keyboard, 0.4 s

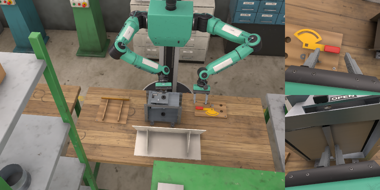R 95 1481 1273, 0 50 -87, -100 0 0, 14. L 348 1505 1271, -5 91 -42, -99 0 12, 68. Base. Camera 1579, -3 75 67, 100 4 0

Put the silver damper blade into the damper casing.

R> a3 r3 s34 e4 x14
